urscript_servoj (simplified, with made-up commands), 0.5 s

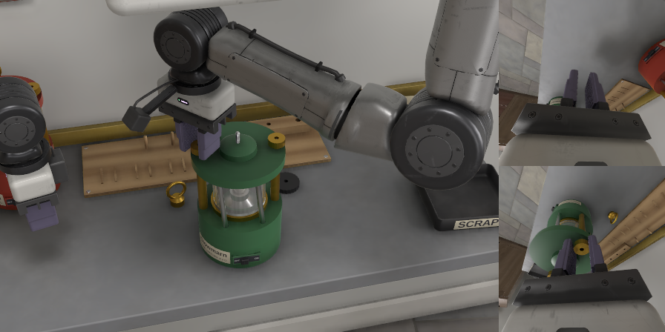R joints -13 -2 -54 110 -13 -103 96, 176 58 200, 0 0 -100, 72 69 0, 24. L joints 11 61 -84 119 18 -60 0, 151 290 131, 1 0 -100, 98 21 1, 16. Torso joints 644. Base. Camera -558 140 786, 74 -16 -65, -21 -98 0
right: servoj([-0.2347, -0.0414, -0.9363, 1.9194, -0.2227, -1.8061, 1.6744])
right: rq_move(191)
left: servoj([0.1882, 1.0733, -1.4664, 2.0829, 0.3157, -1.0401, -0.0002])
left: rq_move(210)
set_torso([0.644])
set_base([0.000, 0.000, 0.0000])

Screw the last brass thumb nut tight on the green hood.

right: servoj([-0.3702, -0.1556, -0.8003, 1.9204, -0.3768, -1.7517, 2.6466])
right: rq_move(206)
left: servoj([0.1876, 1.0732, -1.4664, 2.0847, 0.3144, -1.0410, 0.0010])
set_base([0.000, 0.000, -0.0003])
